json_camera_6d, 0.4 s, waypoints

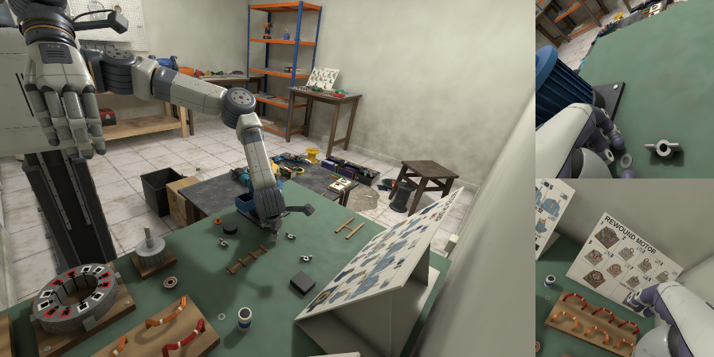R -290 -69 405, -6 88 48, 59 42 -69, 96, tips 15 -12 123, 21 106 124, 4 106 125, -13 107 122, -28 104 102. L 26 180 799, -3 87 49, -12 48 -87, 14, tips 17 -27 106, 18 -68 108, 6 -43 74, -10 -40 66, -21 -39 59. Base. Camera 537, 6 -88 -48
{"right": {"position": [-0.290, -0.069, 0.405], "rotation": [0.807, -0.240, 0.540, 0.588, 0.416, -0.694], "gripper": 0.096, "thumb": [0.015, -0.012, 0.123], "index": [0.021, 0.106, 0.124], "middle": [0.004, 0.106, 0.125], "ring": [-0.013, 0.107, 0.122], "little": [-0.028, 0.104, 0.102]}, "left": {"position": [0.026, 0.180, 0.799], "rotation": [0.993, 0.079, -0.089, -0.116, 0.480, -0.870], "gripper": 0.014, "thumb": [0.017, -0.027, 0.106], "index": [0.018, -0.068, 0.108], "middle": [0.006, -0.043, 0.074], "ring": [-0.010, -0.040, 0.066], "little": [-0.021, -0.039, 0.059]}, "base": [0.000, 0.000, 0.000]}

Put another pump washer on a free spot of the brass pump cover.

{"right": {"position": [-0.290, -0.070, 0.405], "rotation": [0.798, -0.243, 0.552, 0.600, 0.413, -0.685], "gripper": 0.096, "thumb": [0.015, -0.012, 0.123], "index": [0.021, 0.106, 0.124], "middle": [0.004, 0.106, 0.125], "ring": [-0.013, 0.107, 0.122], "little": [-0.028, 0.104, 0.102]}, "left": {"position": [0.026, 0.185, 0.802], "rotation": [0.992, 0.080, -0.094, -0.121, 0.476, -0.871], "gripper": 0.013, "thumb": [0.017, -0.029, 0.106], "index": [0.018, -0.065, 0.107], "middle": [0.006, -0.043, 0.074], "ring": [-0.010, -0.041, 0.066], "little": [-0.021, -0.039, 0.059]}, "base": [0.000, 0.000, 0.000]}
